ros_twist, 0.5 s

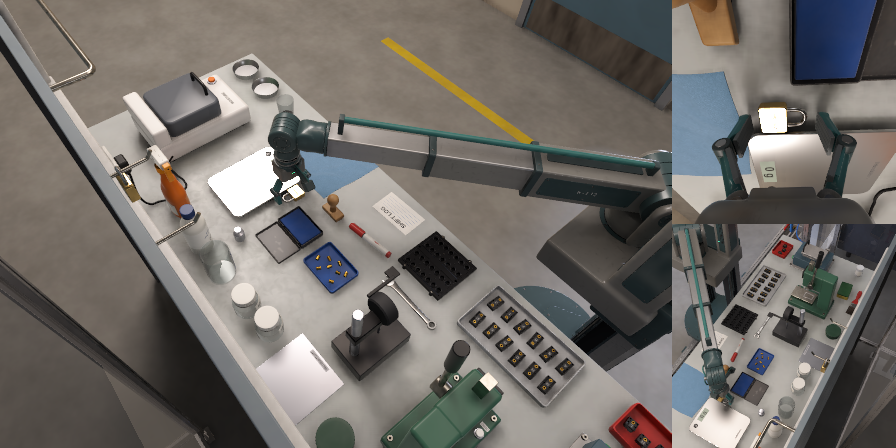R 687 618 22, 0 0 -100, -1 100 0, 79. Base. Camera -12 1018 1042, 44 -35 -83, -62 -79 0

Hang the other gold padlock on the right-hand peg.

twist: {linear: {x: 0.000, y: 0.000, z: -0.007}, angular: {x: 0.00, y: 0.00, z: 0.00}}
gripper: {position: 0.039}
cmd_vel: {linear: {x: 0.000, y: 0.000}, angular: {z: 0.000}}
